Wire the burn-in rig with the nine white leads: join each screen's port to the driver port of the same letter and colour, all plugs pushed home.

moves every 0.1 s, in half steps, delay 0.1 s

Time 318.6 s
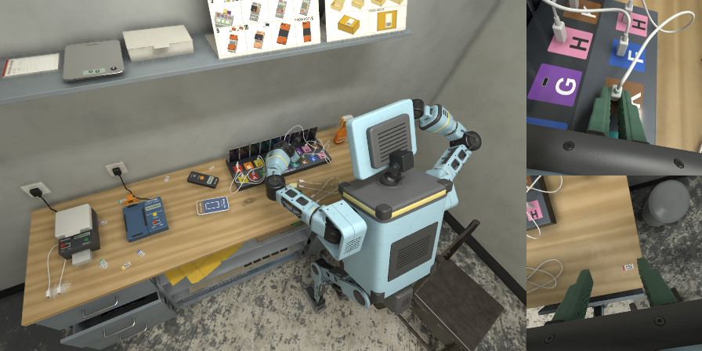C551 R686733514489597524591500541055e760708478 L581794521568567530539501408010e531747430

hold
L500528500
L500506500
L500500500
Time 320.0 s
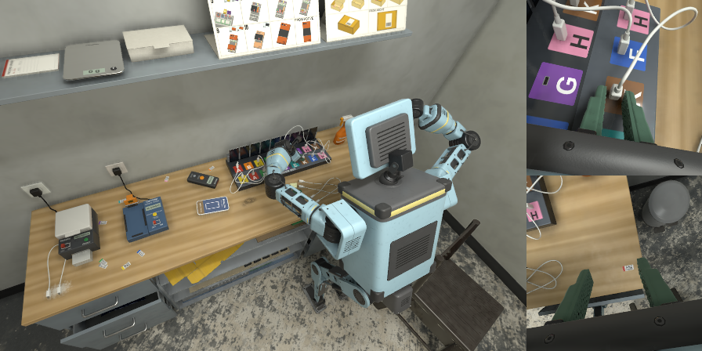C551 R686733515490597523591500541055e760708478 L580794521565570529540500408020e531745430

L496488497500500500504
L489470495
L485452494
L483434490500500502500e481460490
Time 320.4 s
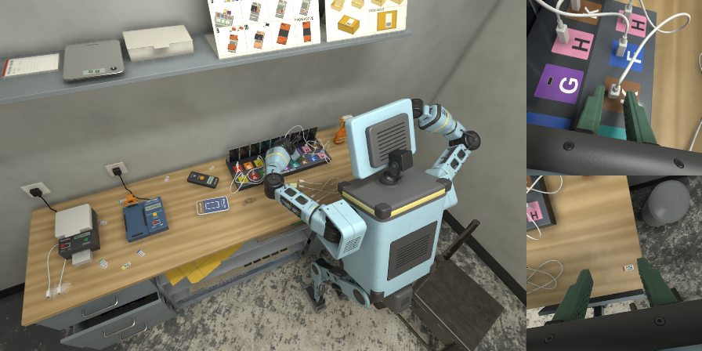C551 R686734515490597523591500541055e760708478 L579789520565570529540501408024e530743429

L484426488499500504500e481452490
L486428484497502508500e482448488
L491444477496502515503
L494458470495502521500
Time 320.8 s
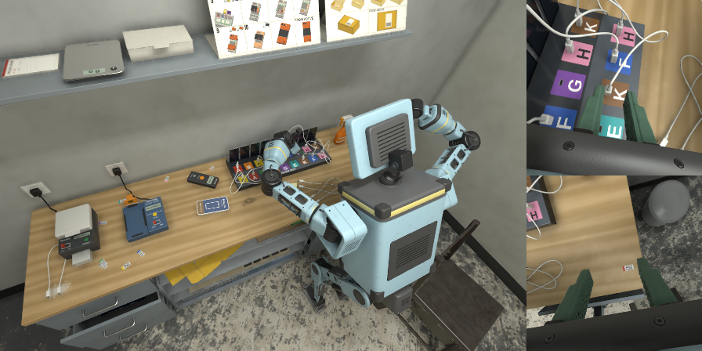C551 R686734515490597523591500541055e760708478 L576774517562573528539502408024e525734427

L497476462493502527500
L497486456492502531500
L496492454490502533500
L498496452490504533500
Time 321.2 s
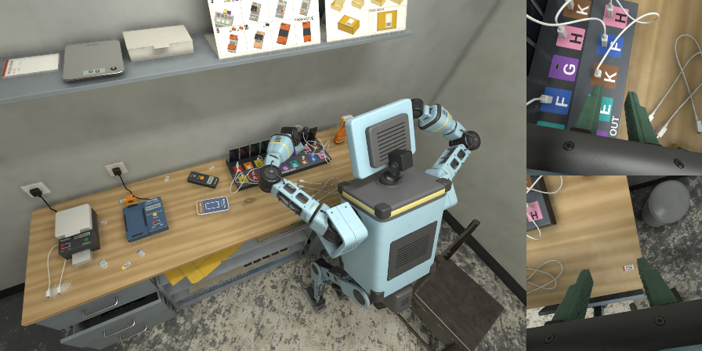C551 R686734515490597523591500541055e760708478 L575769509545586523538505408027e523723424

L498494454490504533503e506450499
L496494454488504534500
L496492454490504533500
L497496460492502529500
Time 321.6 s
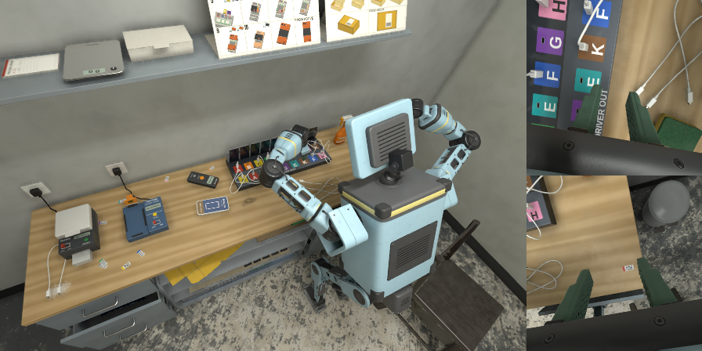C551 R686734515490597523591500541055e760708478 L574767499522596516534508406030e523713423

L496496468493502525500
L497496476494502517500
L500498486495502511500
L501500494
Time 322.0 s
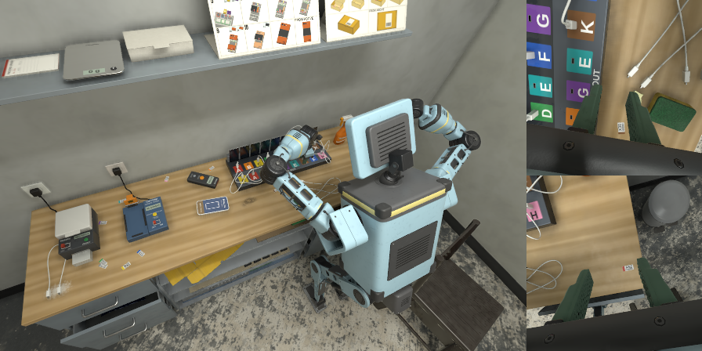C551 R686734515490597523591500541055e760708478 L573766492506599511531509405030e525707423

L500500498
hold
hold
B500501499
B499504492
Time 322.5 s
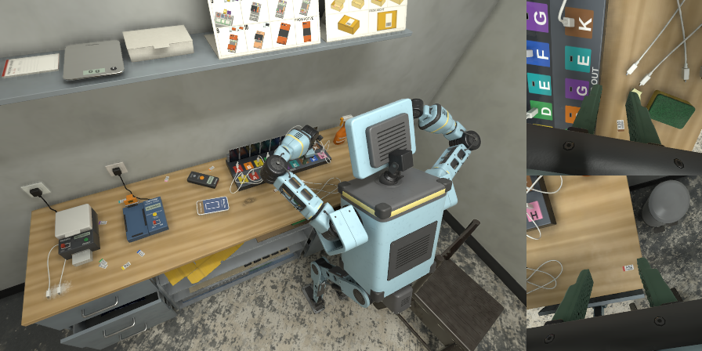C551 R686734515490597523591500541055e760708478 L573766492505599511531509405030e525707424

L500500500 B497510480
B496518467
B495525455
B494530447
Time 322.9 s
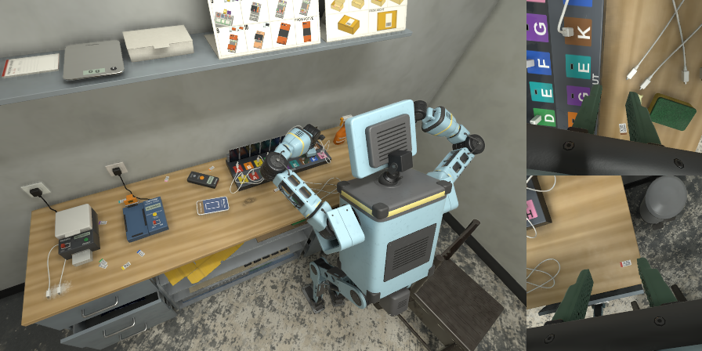C551 R690734511491597524594500535055e762708469 L577766493505599510525508404030e525707428

B494532443
B494533441
B494531444
B494527450
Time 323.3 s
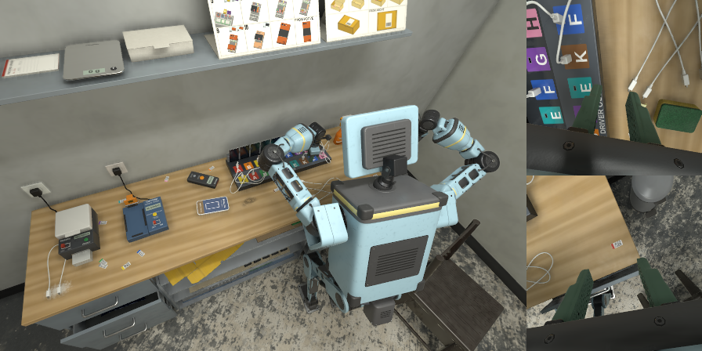C551 R699734494495597525598500519055e763708442 L585766497507599509508508401030e523707441

B495522460
B497515472
B499507486
hold
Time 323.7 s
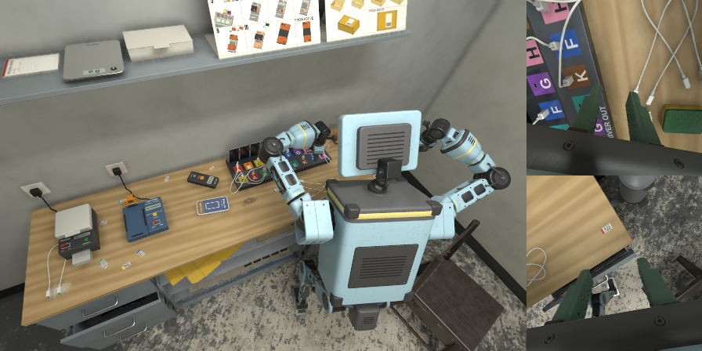C551 R705733481498597526600500506055e762708421 L591766498508599508496509400030e523707451

hold
hold
hold
hold
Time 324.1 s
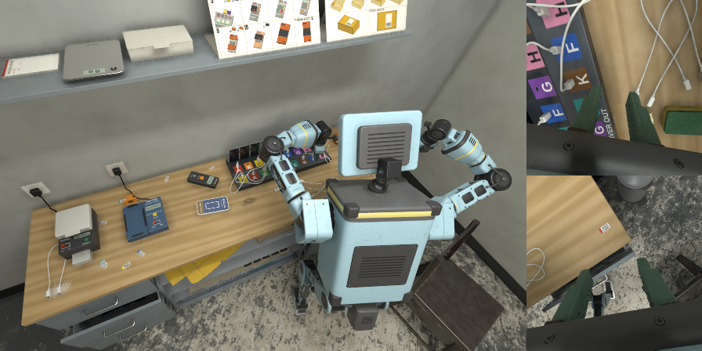C551 R706734481498597525600500506055e762708420 L592766498508599508495509400030e523707452

hold
hold
L498502496500500504500
L495506491501500508503
L492512483500502516500
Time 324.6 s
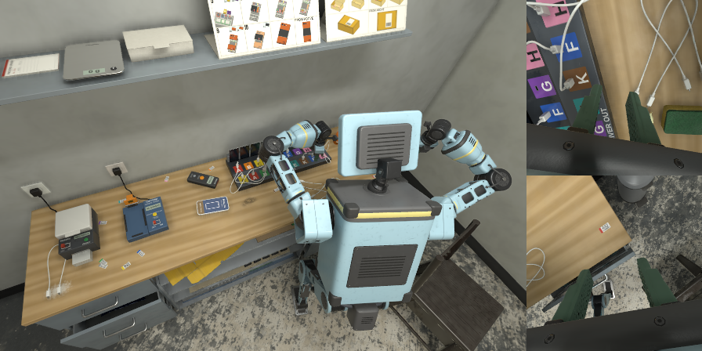C551 R705734481498597525600500506055e762708420 L592766498507599508495509400030e523707452

L491516477501502522500
L488522471500502530500
L484524466500502534505
L481524464500504534500
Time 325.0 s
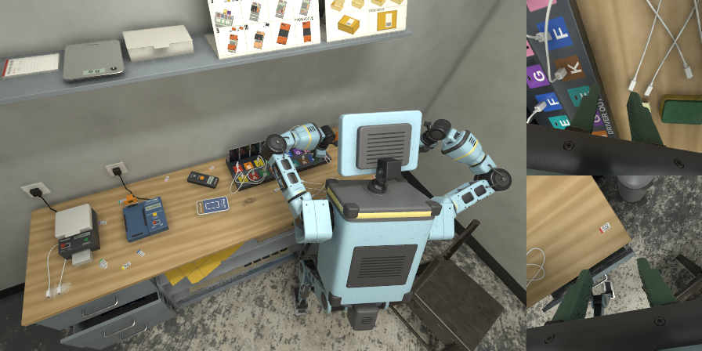C551 R705734481498597525600500506055e762708420 L590770493491599509492508401033e527705453

L481524464500504534500e538486511
L483524464500502536500e548486514
L483524464500502536505e552492516
L483524464498502536500
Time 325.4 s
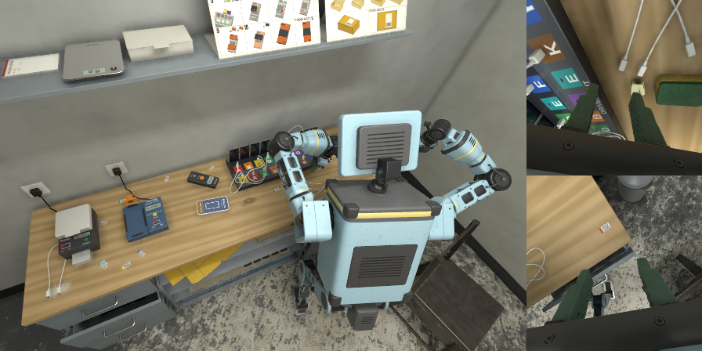C551 R705734481498597525600500506055e762708420 L586775485466593510488506401038e535702455

L483524464498502536503
L484526468500502532500
L486530471499502528500
L489536475499502524500
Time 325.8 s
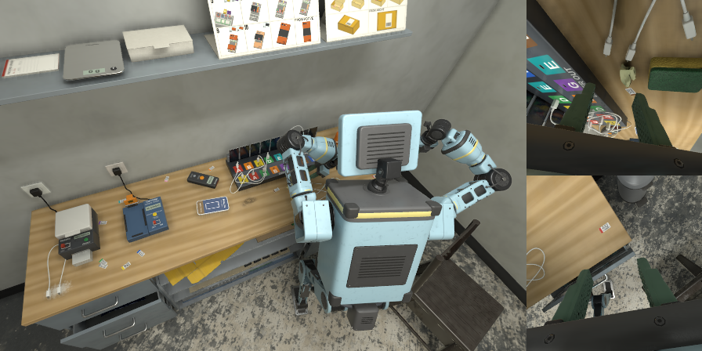C551 R705734481498597525600500506055e762708420 L582781478442581511486503401046e546703459

L492542483498502518500
L497544490499500510500
L499540494
L500530498
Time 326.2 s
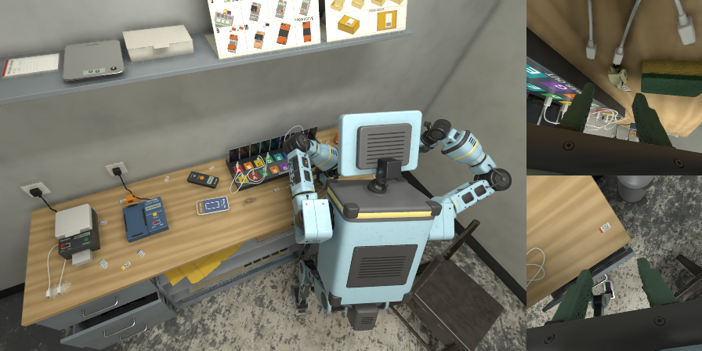C551 R705734481498597525600500506055e762708420 L580790474432572511485500401046e553709461

L500520500500500500500e508508503
L500510500
hold
hold
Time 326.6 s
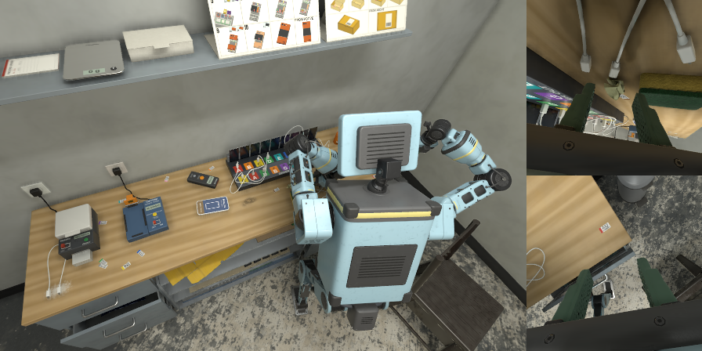C551 R705734481498597525600500506055e762708420 L580795474431572511485500401046e555712462

L496500502500500500492
L490502503500500500475
L485502506500498500500
L481502506498498500493
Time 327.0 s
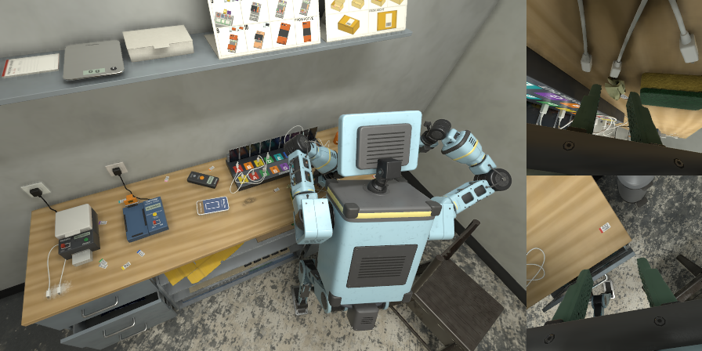C551 R705734481498597525600500506055e762708420 L579795474431572511485500401025e554711462

L487502506
L492504503
L498508500
L500514500
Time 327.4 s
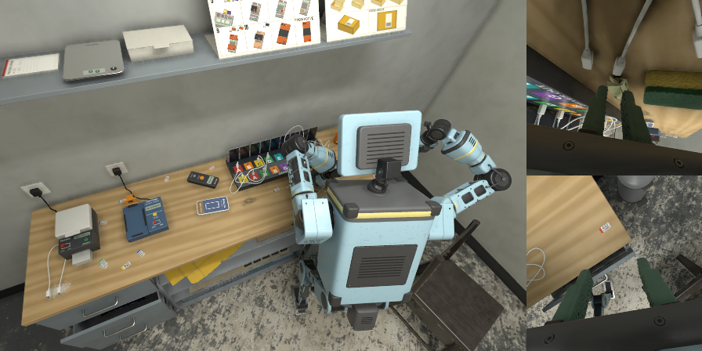C551 R705734481498597525600500506055e762708420 L576795475431572510486499401018e551712462

L500520500
L500524500
L500526500
L500526500
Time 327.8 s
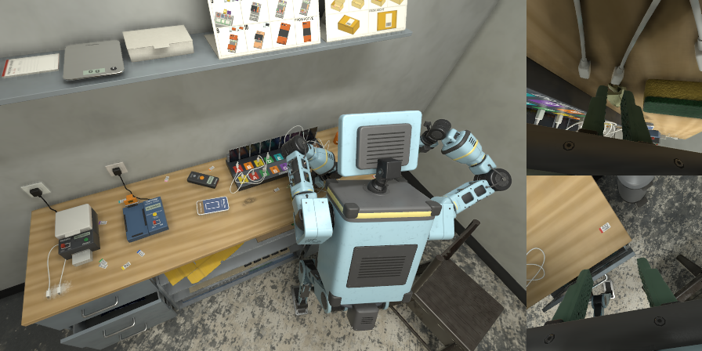C551 R705734481498597525600500506055e762708420 L576799475431572510486499401018e552715462

L500522500
L500518500
L500512500
L500508500
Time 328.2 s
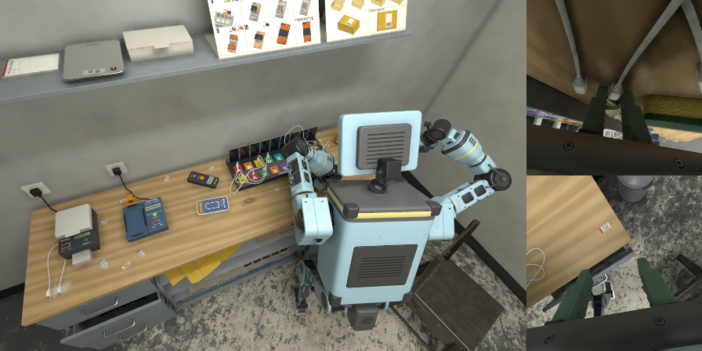C551 R705734481498597525600500506055e762708420 L576804475431572510486499401018e553718463

hold
hold
hold
L500504500500500498482
hold
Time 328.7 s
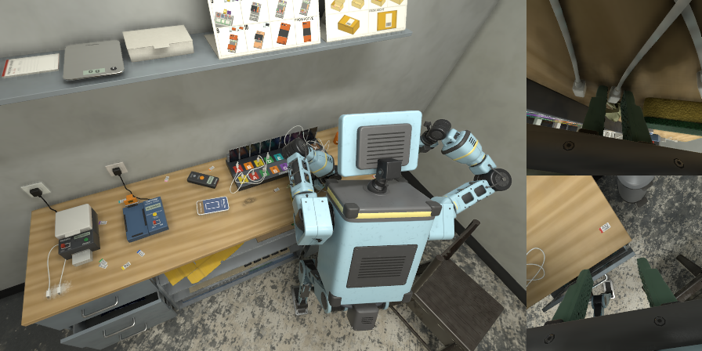C551 R705734481498597525600500506055e762708420 L576805475431572510486500401018e553719463

hold
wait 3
L500496496
L500486496
L498466500e491468495
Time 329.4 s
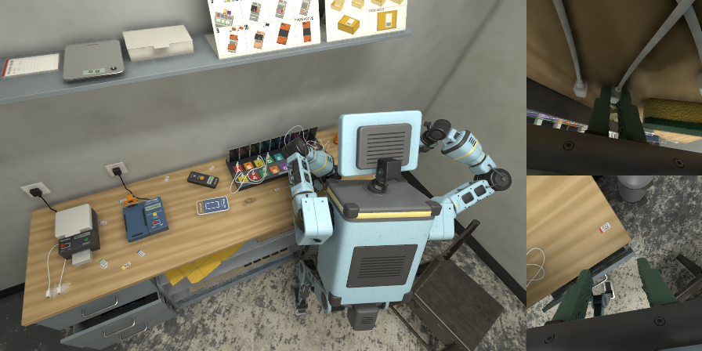C551 R705734481498597525600500506055e762708420 L576805475431572510485500401010e553719463

L498448502500498498500
L498432502501498494500
L496422502501498490500
L493420505500498486500
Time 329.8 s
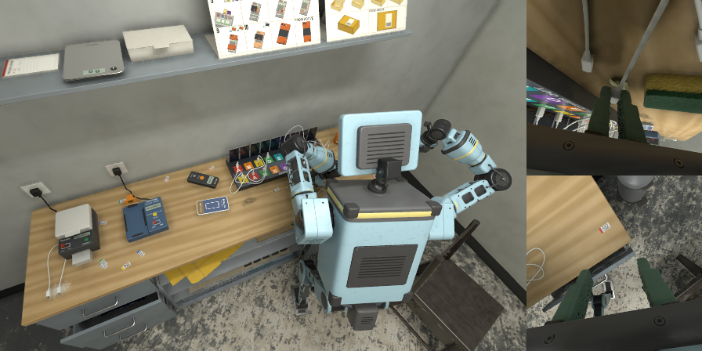C551 R705734481498597525600500506055e762708420 L576794475433574510486500401010e549711461

L491422507500498484500e450446472
L491424507500498482500e448450468
L491426507500498482500e447456466
L491426507500498480500e447462464
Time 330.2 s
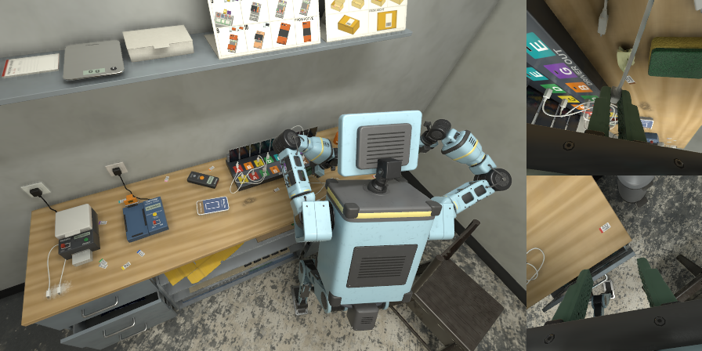C551 R705734481498597525600500506055e762708420 L574777477443581509488502401010e538699455

L491426507500498480500e451468464
L491426507501498480500e453474464
L491424509501496480500e457476463
L491426507500496480500e463476464
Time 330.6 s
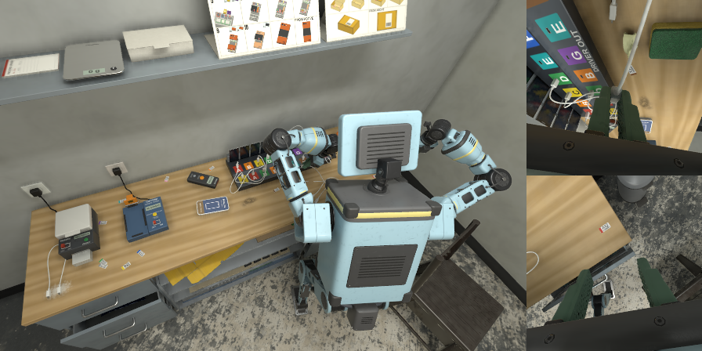C551 R705734481498597525600500506055e762708420 L572760478456589509489504401010e527692447

L491426507500498482500
L491424507500498482500
L491424509500496480500
L493426509500496480500
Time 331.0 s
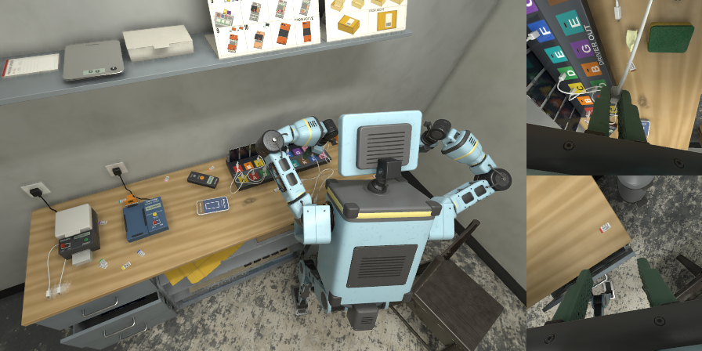C551 R705734481498597525600500506055e762708420 L570743480469595507492505400010e519687440

L491426507500498480500e481486474
L491426507500498480500e485484476
L491426507500498480500e489486479
L493426507500496482500
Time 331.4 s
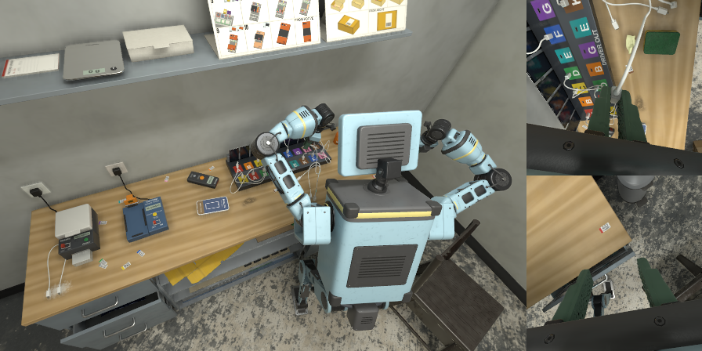C551 R705734481498597526600500506055e762708420 L568727481485599506495506400010e514685434

L493426507500496482500
L493426507500498480500
L495430509500498480500
L503440508498496482500e509484495
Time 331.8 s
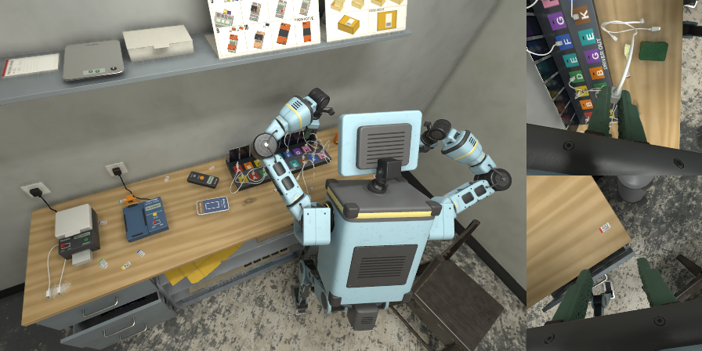C551 R705734481498597525600500506055e762708420 L567710483499600506498506400010e513682432

L515450504498498484500
L525464503500498484500
L531474504500498484500
L533480504498496486500
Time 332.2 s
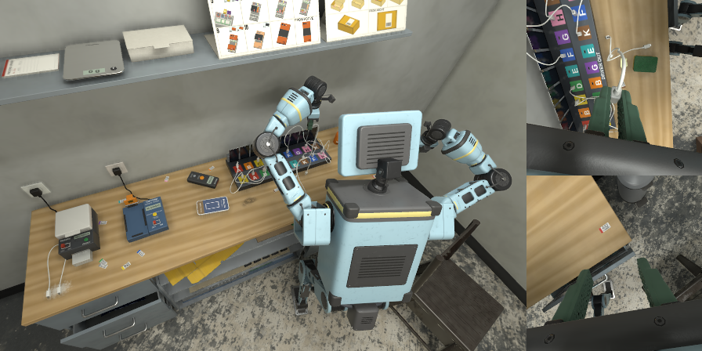C551 R705734481498597525600500506055e762708420 L569699484512599505501505400010e515680431

L535480504498496486500
L537480503498498484500
L537480503498498484500
L535482504498498486500e513494504
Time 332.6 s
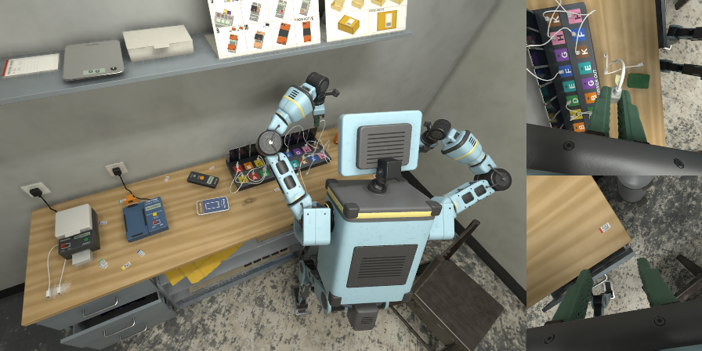C551 R705734481498597525600500506055e762708420 L577694485523597503503503400010e518679434

L536482502500498486500e512492502
L538480501500498484500e511496505
L537480503498498484500
L531482504498498486500
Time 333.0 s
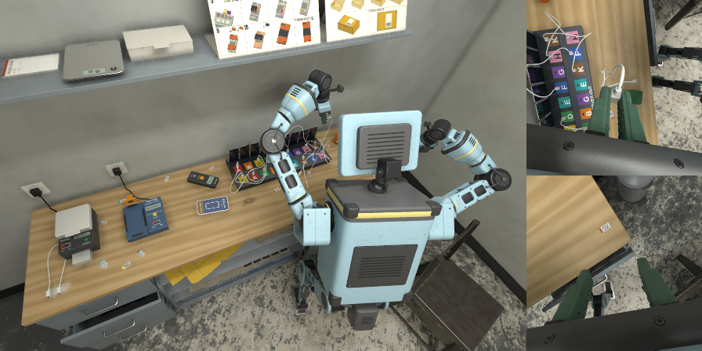C551 R705734481498597525600500506055e762708420 L585690485534594503505502400010e521678435

L527486503499498490500
L520490501499498492500e508510513
L512494501e504512514
L504498501500500498500
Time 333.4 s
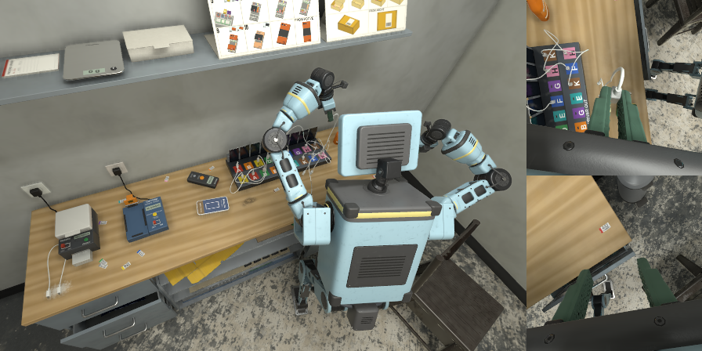C551 R705734481498597525600500506055e762708420 L591687485541591502506500400010e524679437

hold
hold
hold
hold
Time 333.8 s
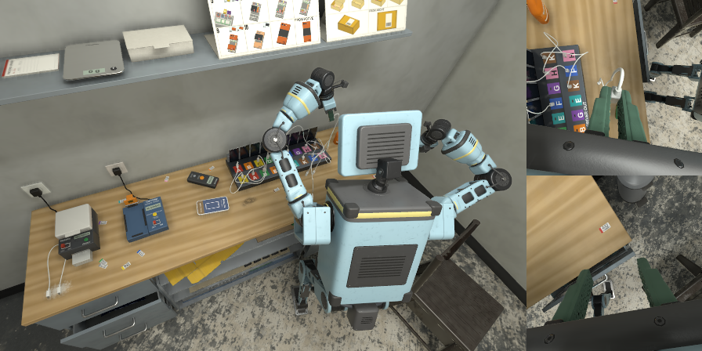C551 R705734481498597525600500506055e762708420 L591687486542591502506499400010e524680438

hold
hold
hold
hold
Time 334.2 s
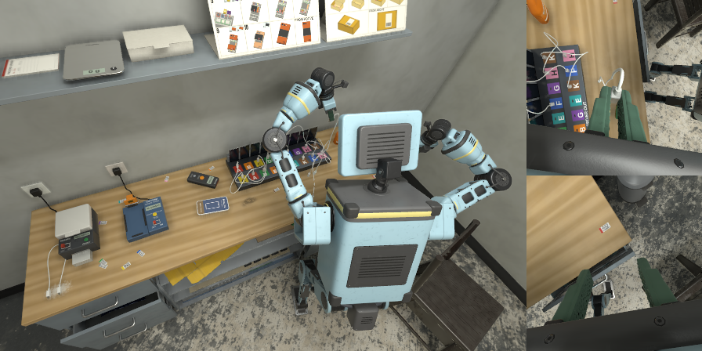C551 R705734481498597525600500506055e762708420 L591687486542591502506499400010e524680438

hold
hold
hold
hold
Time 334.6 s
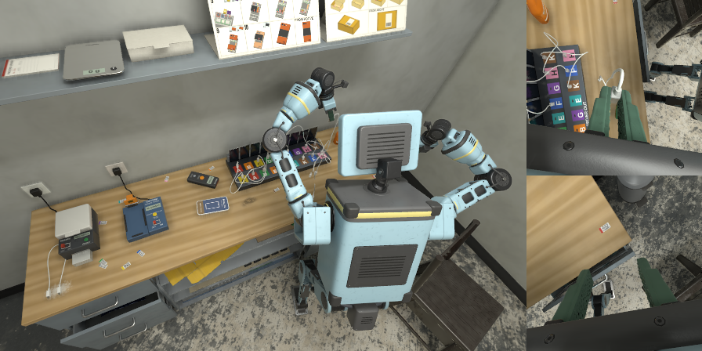C551 R705734481498597525600500506055e762708420 L591687486542591502506499400010e524679438

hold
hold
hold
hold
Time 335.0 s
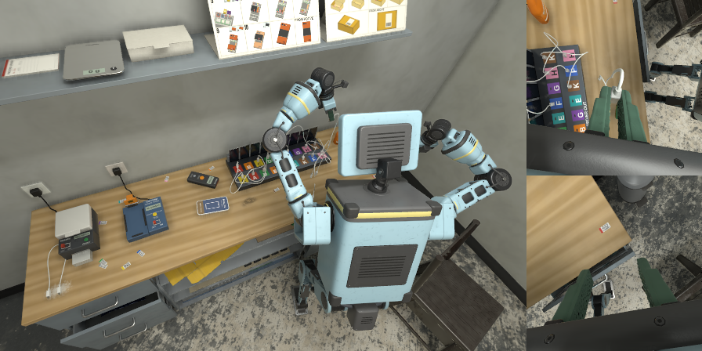C551 R705734481498597525600500506055e762708420 L591687486542591502506499400010e524679438

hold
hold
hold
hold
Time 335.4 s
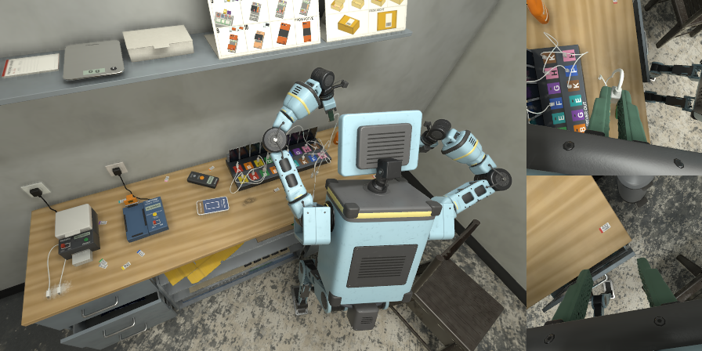C551 R705734481498597525600500506055e762708420 L591687486542591502506499400010e524679438

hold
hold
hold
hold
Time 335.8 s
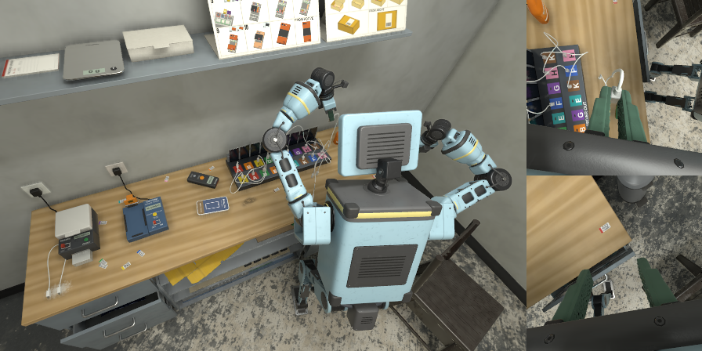C551 R705734481498597525600500506055e762708420 L591687486542591502506499400010e524680438

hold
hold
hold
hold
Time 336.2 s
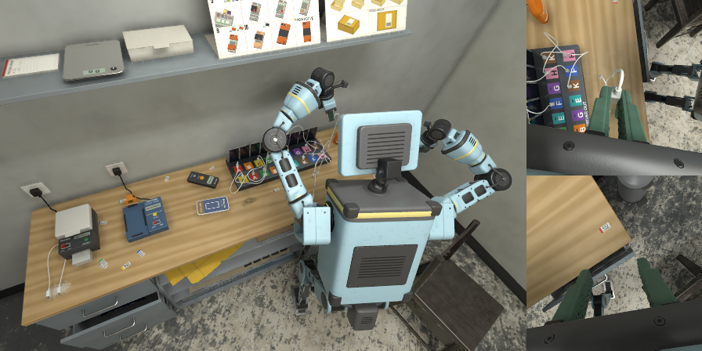C551 R705734481498597525600500506055e762708420 L591687486542591502506499400010e524680438

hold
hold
R486506502500496502500
R468514502500490504500
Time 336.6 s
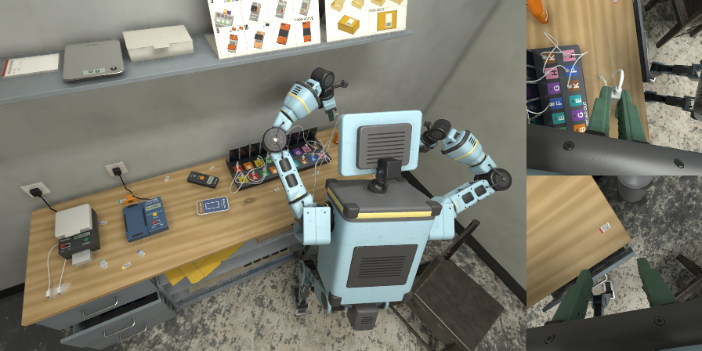C551 R705734481498597525600500506055e762708420 L591687486542591502506499400010e524679438

R442526503503480506500
R422536506503472506500
R408540507503470508500
R402542506505468509500e475496541
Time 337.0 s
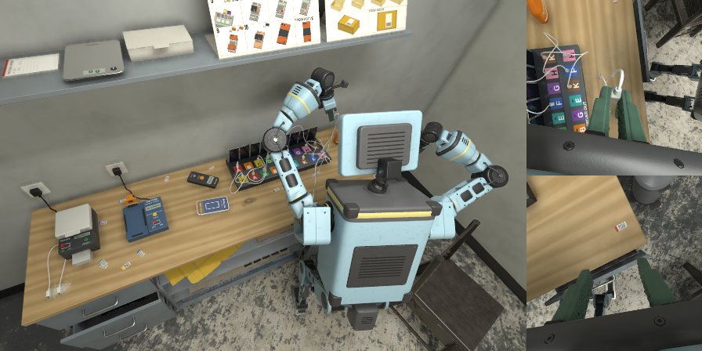C551 R694739482491596526598503520055e760707425 L591687486542591502506499400010e524679438

R400544506507466511500e473498542
R402544506507466511497e469498544
R402542506509468511500
R402542506511468511500
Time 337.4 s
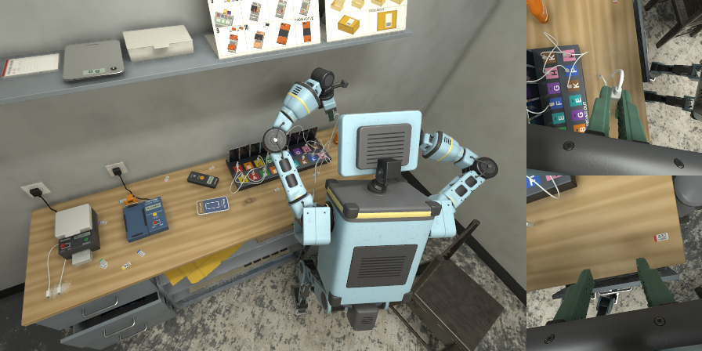C551 R672749484478594526590509543052e753707435 L591687486542591502506499400010e524680438

R402544506511468509500
R402544506511468509500
R404544508513470510500e450518551
R408546507513472510500e449518547
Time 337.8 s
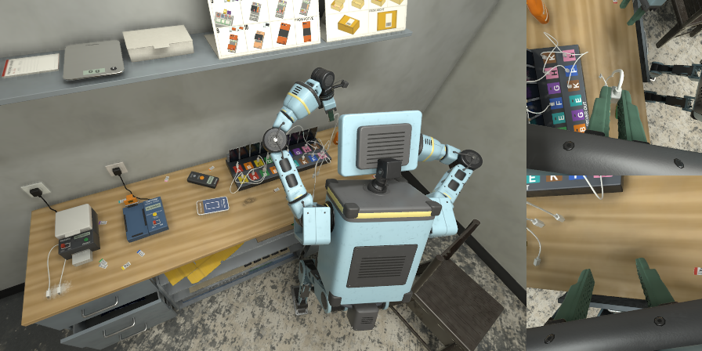C551 R651758485466590526576510564052e744710447 L591687486542591502506499400010e524680438

R416550506513476508500e451524542 Le500500500
R424554507513478508500e453530540
R432556506513480508500
R438558506513480506500
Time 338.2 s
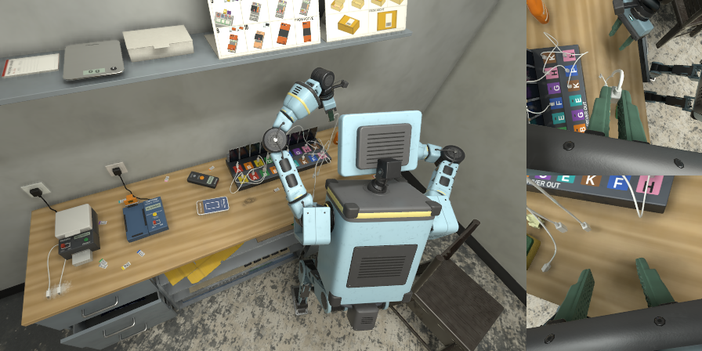C551 R632769487454585527561508579052e732715457 L591687486542591502507499400010e524680438

R436560506513480506500
R436562506511482507500
R440558503511484507500 L500500500
R446550503513486504500
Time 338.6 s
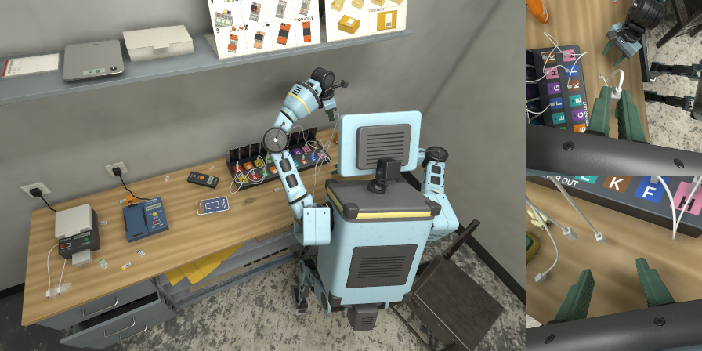C551 R618783488446580527548503587052e723724464 L591687486542591502506500400010e524680438

R460538503511488505500
R474524503e479512507
R488512501502498502500e488500503
Re498500500
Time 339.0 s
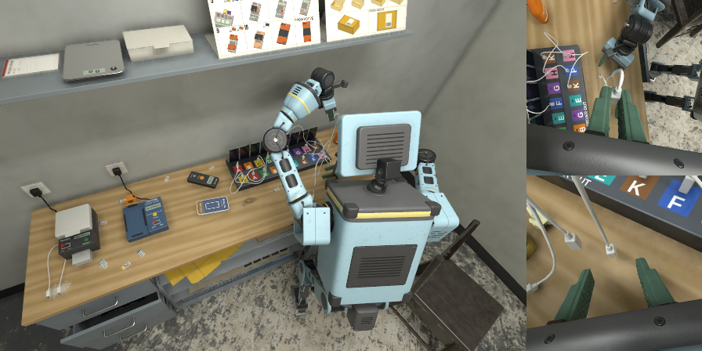C551 R608791488442577527541498591052e715731467 L591687486542591502506499400010e524680438

hold
hold
hold
R496506502500498500493
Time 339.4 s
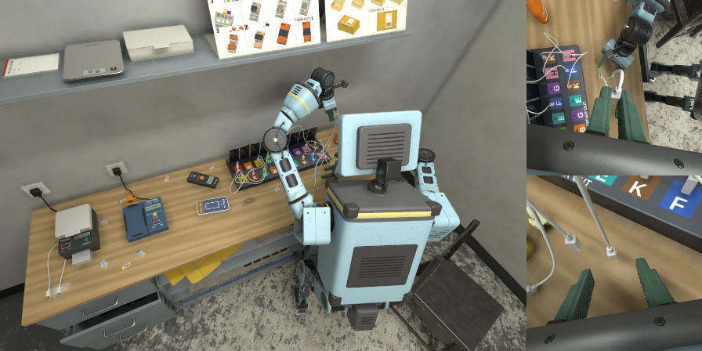C551 R608792489441576528540498591052e715731467 L591687486542591502506499400010e524680438

R493512505502498502483
R487518506
R481518508502500502492
R479514509
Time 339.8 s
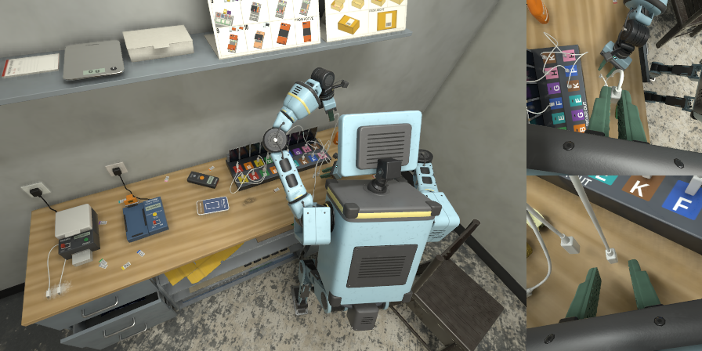C551 R606794490440575528540497592028e714733467 L591687486542591502506499400010e524680438

R481508508500500502497
R485504506
R490502503
hold
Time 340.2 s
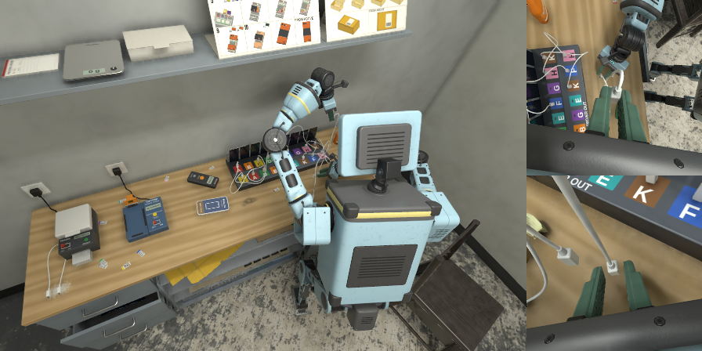C551 R602796491440575528539497592024e710735468 L591687486542591502506499400010e524680438

R498500500
R500500500500500500476
hold
hold
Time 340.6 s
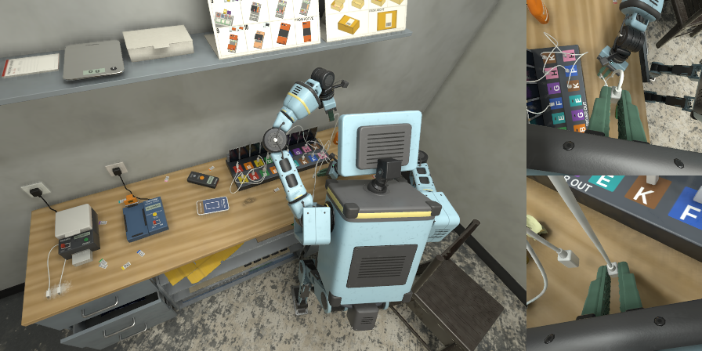C551 R602796491440575528539497592011e709735468 L591687486542591502506499400010e524680438

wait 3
R506500501502498498500
R514500502 L500498500
R526498501500494496500 L500496500
R538496501499492494500 L500496500
